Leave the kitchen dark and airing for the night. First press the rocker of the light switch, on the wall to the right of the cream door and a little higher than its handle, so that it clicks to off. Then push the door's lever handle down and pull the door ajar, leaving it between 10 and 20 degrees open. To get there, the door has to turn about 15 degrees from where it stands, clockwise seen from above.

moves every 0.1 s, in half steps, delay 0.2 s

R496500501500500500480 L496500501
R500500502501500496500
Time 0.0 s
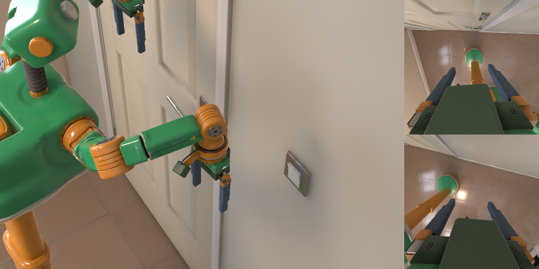C547 R504790475499600500562501422080e456742464 L456770582501600500562500422080e410733582

R505500505505500491463
R513504508508498485500
R524506512512496476480
R535506519516496471500
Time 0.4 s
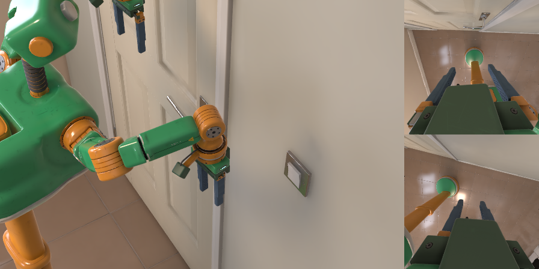C547 R506791475503600502562500422040e455743463 L456770582500600500562500422080e410733582

R544508524517496467479
R549510527519496467500
R555510530519498465500
R562512533517498465500e502528484
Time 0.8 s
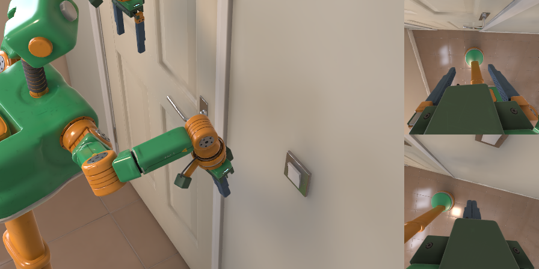C547 R515793479524596514564495423000e452748458 L456769582501600500562500422080e410733582

R568514536517496465500e508528487
R574514537517496465500e519532489
R579516540517496467500e527534494
R575518539516498469500
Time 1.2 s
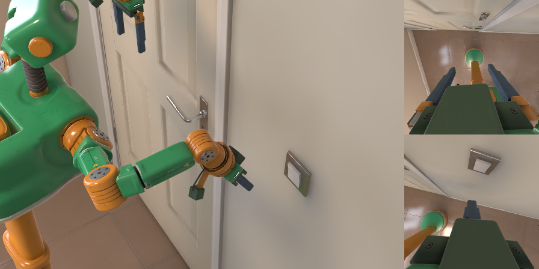C547 R529796487546585527564489424000e453754455 L456770582501600500562500422080e410733582

R564518537514498474500
R545512528509498480500
R527508518506500487500
R513504508503500491500
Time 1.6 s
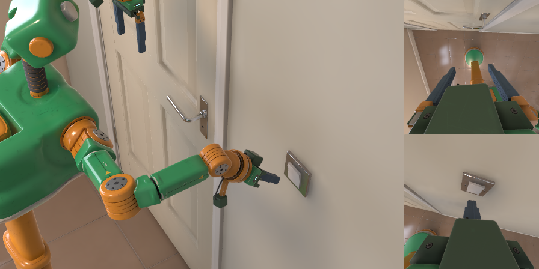C547 R544800495561571537564485424000e459761454 L456770582501600500562500422080e410733582

hold
hold
hold
hold
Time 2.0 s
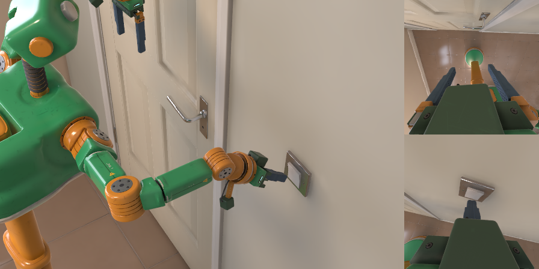C547 R547801497564567538563483424000e461763454 L456769582501600500562500422080e410733582

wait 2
R494498501
hold
R494498501
hold
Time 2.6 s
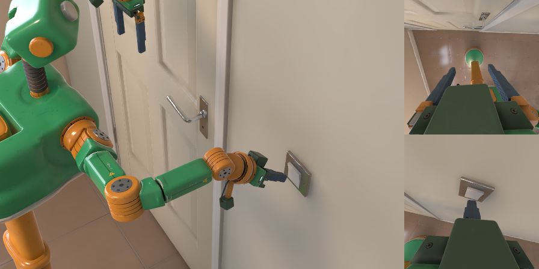C547 R547801497564567538563483424000e461763454 L456770582500600500562500422080e410733582

hold
R505498507
R512498512
R515500516
R515500516
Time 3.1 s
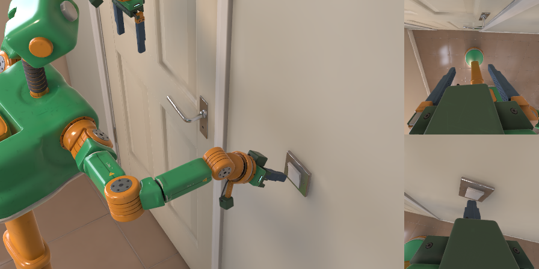C547 R548800497564567538563483424000e462763454 L456769582501600500562500422080e410733582

R514500514
R512500510
R509498509
R514498512
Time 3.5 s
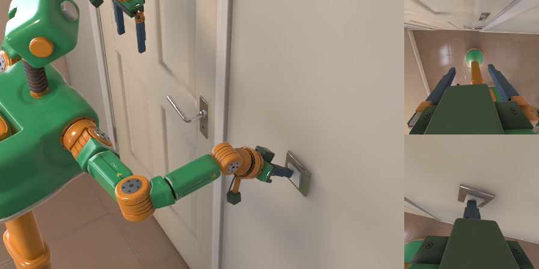C547 R552801500564567538563483424000e467765456 L456770582501600500562500422080e410733582

R516498512
R507502507
R496502501
R483502493500500498520
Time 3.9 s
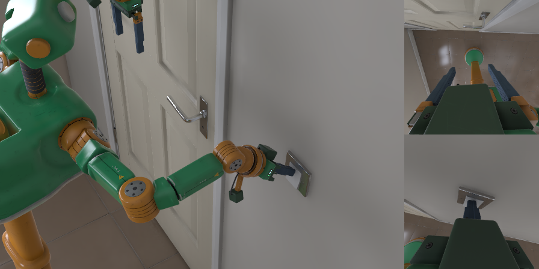C547 R553800501563568538563483424000e469767458 L455769581501600501562500422080e410733582

R462498479
R445492468500500500540
R434484464502500500527
R438478465502500500521
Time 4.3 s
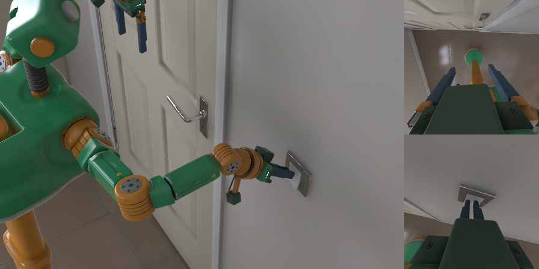C547 R550801499564567538563482424018e464764455 L457770582500600500562500422080e410734582

R456482474500500502500
R472490486
R487496496
hold
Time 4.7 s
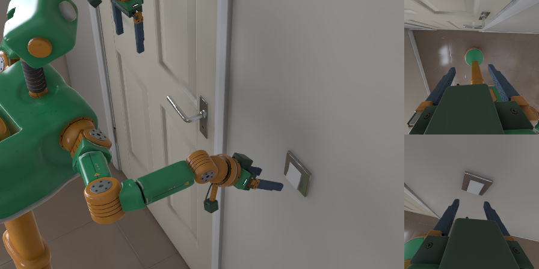C547 R538797492565566538562483424060e452760452 L455769582501600500562500422080e410733582

hold
hold
R494498499
hold
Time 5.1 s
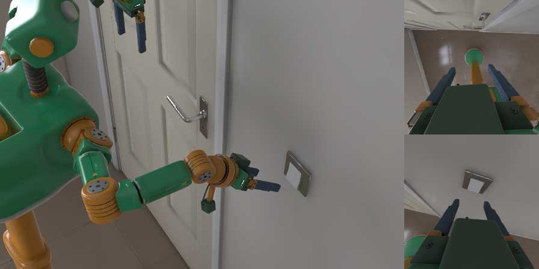C547 R538797492564567538563483424060e450760451 L456770582500600500562500422080e410733582

R496498501
R496498501
hold
hold
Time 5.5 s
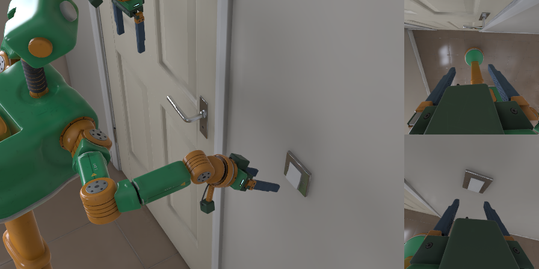C547 R537796492564567538563483424060e450760451 L456769582501600500562500422080e410733582

hold
L495510509497498496480
L499522522495494493500e475496538
L502540542490488485500e462502567
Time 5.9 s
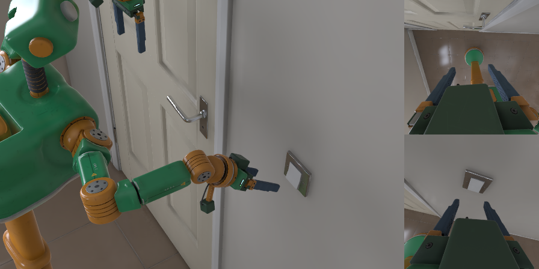C547 R537796491564567538563483424060e450760451 L456770582501600500562500422078e410733582

L505556558487482480500e453512586
L506566564486480478500e449522587
L507568562486480476500e450532583
L508570555486480474500
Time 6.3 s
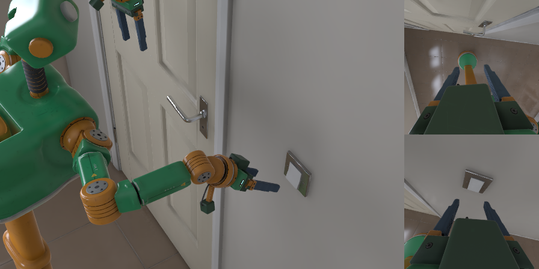C547 R537796492564567538563483424060e450760451 L458779592512599493569486429060e403734596

R497500496 L508570551484478474500
L507572547484478476500
L507572545486480476500e460558553
L506572542486480476500e459568549
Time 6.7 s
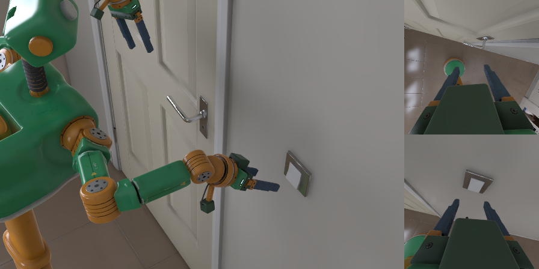C547 R537796492564567538563483424060e450760451 L460794603532593484574465443060e392742612

L506570538484478476500e461564538
L507570531484478476500e464560530
L506570523486478476500e467560523
L507568517486478476500e470564519
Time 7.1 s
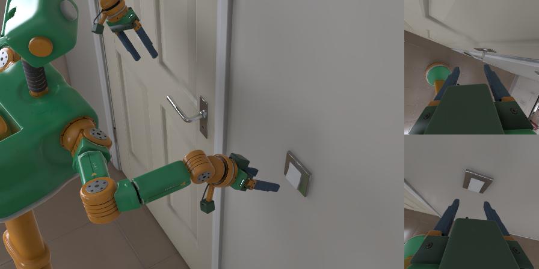C547 R537796492564567538563483424060e450760451 L463810612550584479574446460060e383755622

L508566511484480476500e476562514
L509564505484480476500e483552509
L510562498486478478500e495538505
L511558492486478478500e505522503
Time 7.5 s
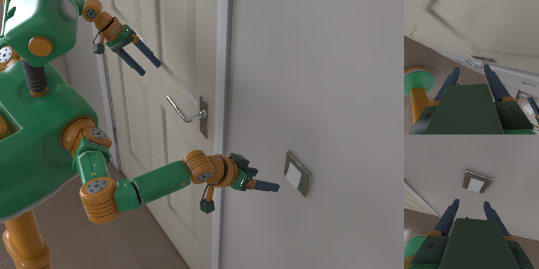C547 R537796491564567538563483424060e450760451 L465825615567571479567430478060e376768626

L513552482485482478500e533502501
L514544476485484478500e545500503
L515538478487482480500e539524502
Re500498502 L518534475489480479500e531546501
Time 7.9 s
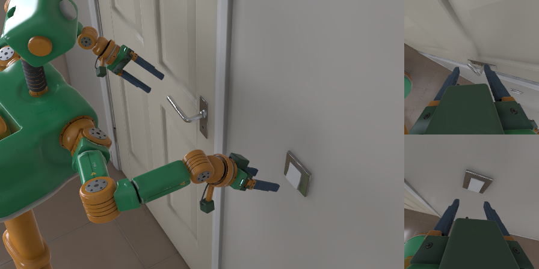C547 R537796492564567538563483424060e450760451 L469836612581556482557418496060e378774627

L523528466486480478500e528558500
L525520462487480480500e529564493
L525512464489484481500e523560490
L520504473492490485500e517542491
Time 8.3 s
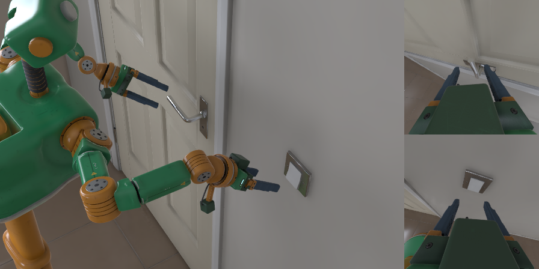C547 R537796491564567538563483424060e450760451 L474844606590542489543410512060e385781627

L513500480495494491500e513526494
L506496489495496495500e505518495
hold
L498498500
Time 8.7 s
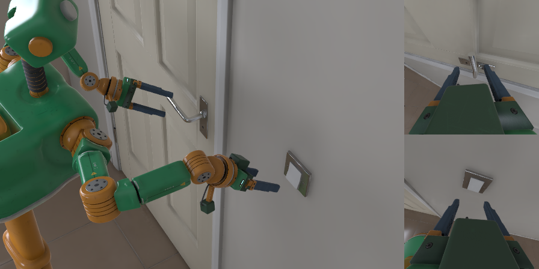C547 R537796491564567538563483424060e450760451 L478845600594533494534408520060e389791625

hold
hold
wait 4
L508500499500500500492
L522502499500500500482e515514494
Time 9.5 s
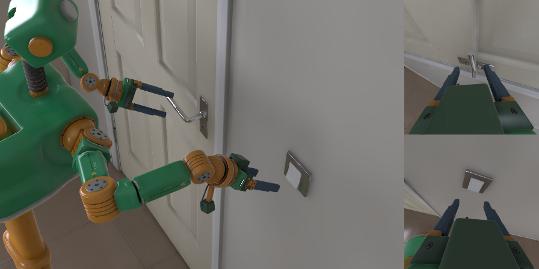C547 R537796491564567538563483424060e450760451 L478844600594533494533408521060e389792625

L532506499e521514493
L536508499500500500491e529514490
L534508499
L526506500502500500494
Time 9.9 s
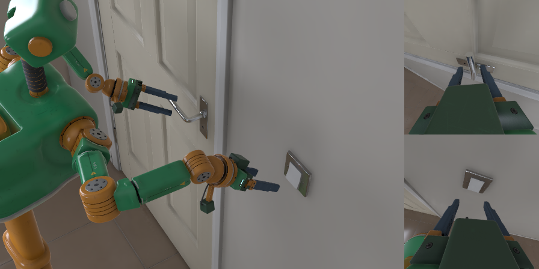C547 R537796491564567538563483424060e450760451 L482845600594533494533408521042e392794624

L514504500
L504502499500500500473
L500502500
L498500500498500498500
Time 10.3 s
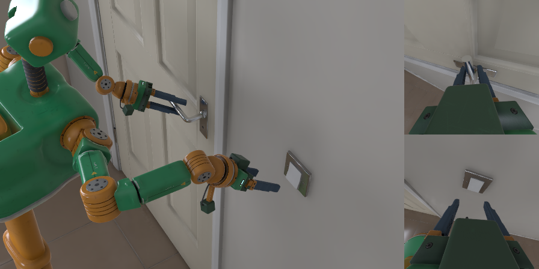C547 R537796491564567538563483424060e450759451 L489847600594533494533408520027e397796622

L500502500495500497500
L500506500491500493500
L500512498484502488500
L500520498476502486500
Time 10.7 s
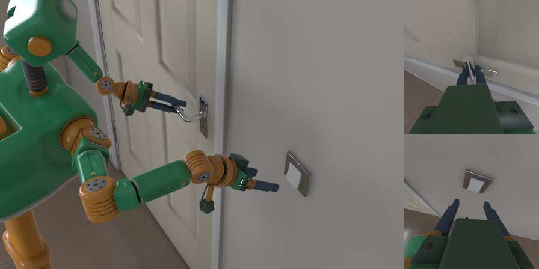C547 R537796491564567538563483424060e450759451 L489847599595531494532408523017e397797622

L501528496469500482500
L503530495467500483500
L503530493469500484500
L505528491469500484500
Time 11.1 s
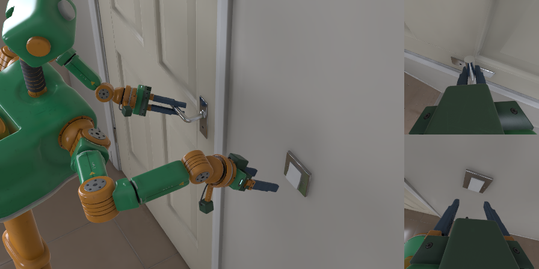C547 R537796491564567538563483424060e450759451 L490848599598517489520410539016e394805619

L506528489469500484500
L506526487470502486500
L504522487476502489500
L502520486483502493500
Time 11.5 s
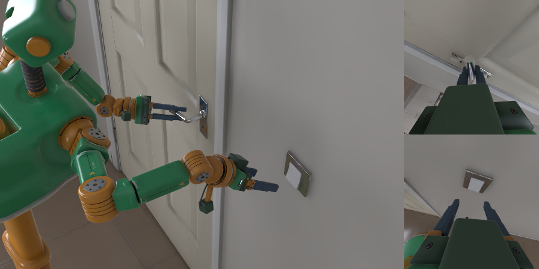C547 R536796491564567538563483424060e450759451 L490852598599499487507420559016e399813611

L493516483488504498500
L483514478494506501500
L470512474498506502500
L459510472503508504500
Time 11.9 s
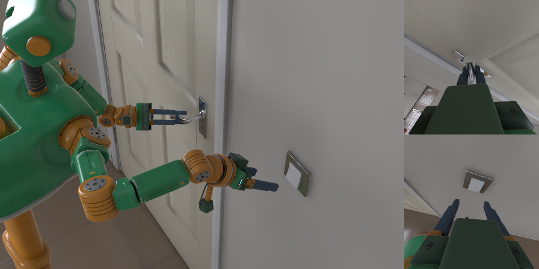C547 R536796492564567538563483424060e450759451 L490854596599489487502429570016e402818604

L451508471511510508500
L445504474520512513500
L439500475527512516500
L436498477531514518500e449452548
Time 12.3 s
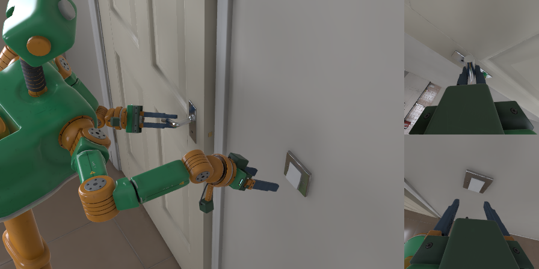C547 R537796492564567538563483424060e450759451 L482853592598491482506427569016e396817609

L434496478535514517500e448450540
L436494479535512515500
L438494481534512513500
L443494484532512513500
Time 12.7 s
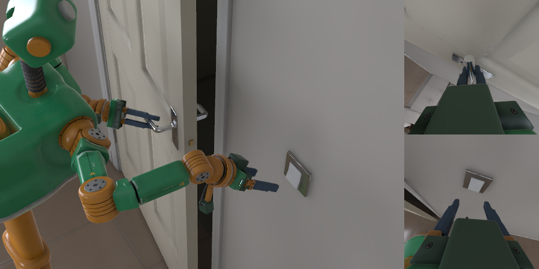C547 R537796491564567538563483424060e450760451 L468851588596507473520416551016e384807620

L449496486528510510500
L458498488521508507500
L466500491517508505500
L473502494515506506500
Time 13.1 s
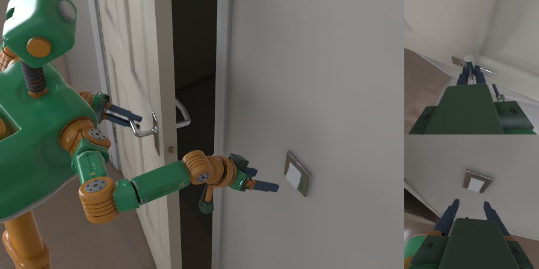C547 R537796491564567538563483424060e450760451 L456848585593522470531409529016e372798623

L481504495513506504500
L488504498511504504500
L494504499511502504500
L496502499511502504500
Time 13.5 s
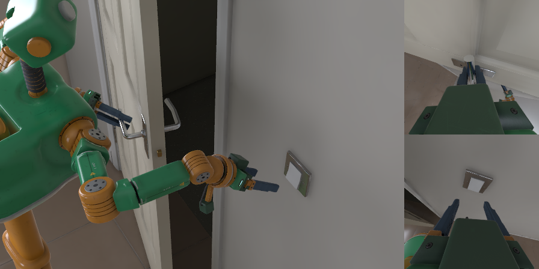C547 R537796491564567538563483424060e450760451 L450847584591527469534408519016e365795623

hold
hold
hold
L496500501504502501540
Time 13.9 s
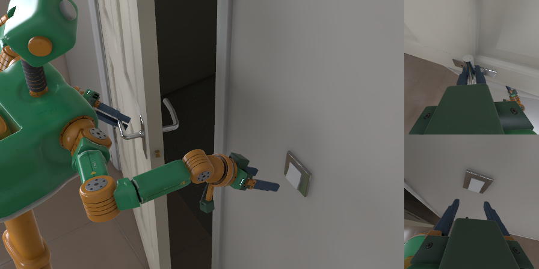C547 R537796492564567538563483424060e450760451 L449847584590531469536408515016e364794622

L494500501504502501540
L488498504504500499540
L479494507502500500500
L457486513
